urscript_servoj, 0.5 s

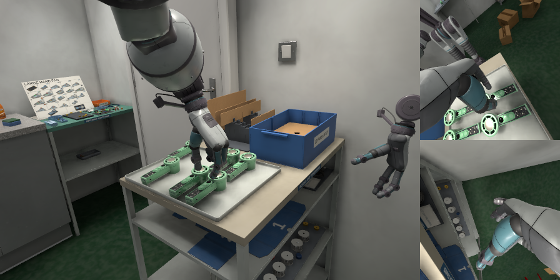R joints -17 13 -5 137 26 -97 142, 302 -120 789, 39 72 -58, -41 -42 -81, 119, tips 21 -14 152, 30 130 154, 6 130 155. L joints 109 64 -122 106 106 -75 -129, 519 387 911, 25 4 -97, 92 29 25, 17, tips 22 -32 153, 23 -85 155, 9 -54 93. Torso joints 540. Base. Camera -59 763 1237, 78 -53 -33, -58 -81 -7
servoj([-0.2983, 0.2289, -0.0939, 2.3958, 0.4573, -1.6868, 2.4762]) # right
rq_move(0) # right
set_thumb([0.021, -0.014, 0.152]) # right
set_index([0.030, 0.130, 0.154]) # right
set_middle([0.006, 0.130, 0.155]) # right
servoj([1.9045, 1.1236, -2.1325, 1.8535, 1.8446, -1.3059, -2.2442]) # left
rq_move(218) # left
set_thumb([0.022, -0.032, 0.153]) # left
set_index([0.023, -0.085, 0.155]) # left
set_middle([0.009, -0.054, 0.093]) # left
set_torso([0.540])
set_base([0.000, 0.000, 0.0000])

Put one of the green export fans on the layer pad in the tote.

servoj([-0.3004, 0.2285, -0.0947, 2.3923, 0.4567, -1.6852, 2.4756]) # right
servoj([1.8745, 1.1096, -2.1405, 1.8385, 1.8239, -1.2837, -2.2460]) # left
set_torso([0.541])
